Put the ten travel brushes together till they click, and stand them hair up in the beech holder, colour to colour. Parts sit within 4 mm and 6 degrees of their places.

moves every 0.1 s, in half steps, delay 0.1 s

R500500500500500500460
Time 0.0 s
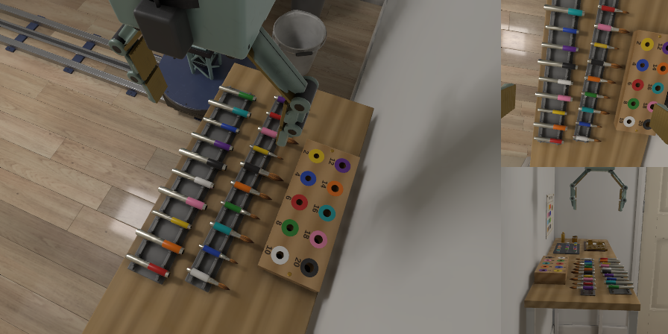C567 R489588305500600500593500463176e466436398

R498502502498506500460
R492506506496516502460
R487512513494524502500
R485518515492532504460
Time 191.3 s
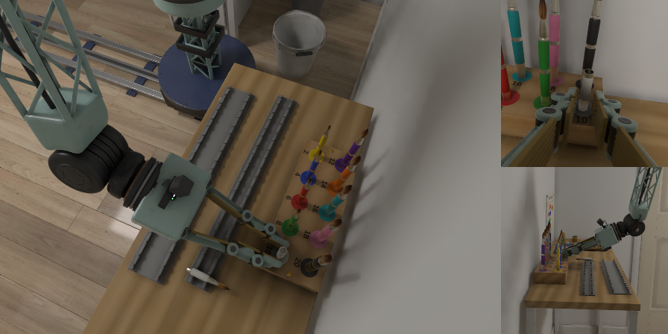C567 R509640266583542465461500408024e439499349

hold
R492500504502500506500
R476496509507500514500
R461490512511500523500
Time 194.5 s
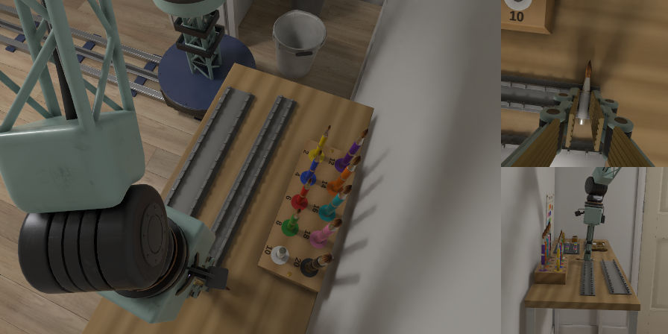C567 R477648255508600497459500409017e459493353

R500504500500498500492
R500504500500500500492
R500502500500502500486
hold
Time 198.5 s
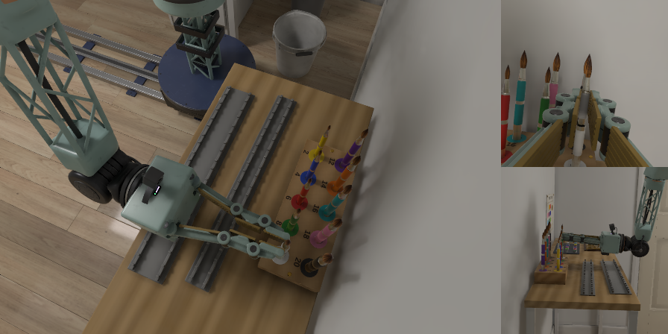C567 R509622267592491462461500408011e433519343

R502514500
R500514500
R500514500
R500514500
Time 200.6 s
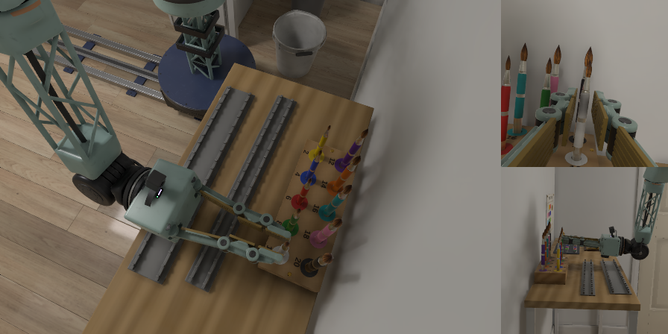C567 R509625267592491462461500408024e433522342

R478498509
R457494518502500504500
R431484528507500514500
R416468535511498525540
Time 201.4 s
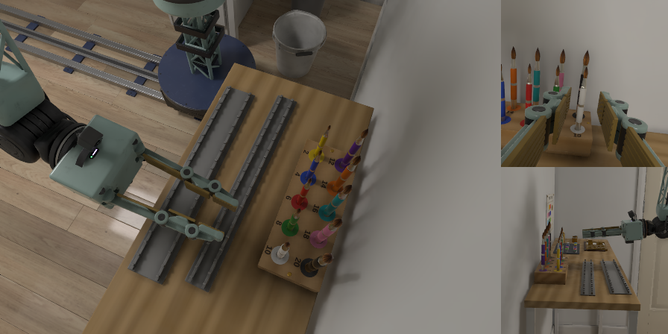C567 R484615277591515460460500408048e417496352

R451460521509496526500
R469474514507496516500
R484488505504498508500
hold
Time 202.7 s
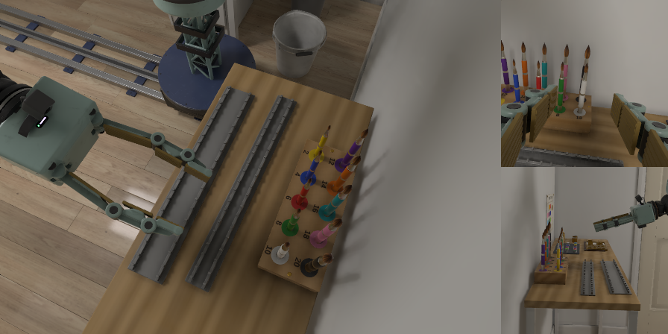C567 R475608281588531463461500408080e412476364

done
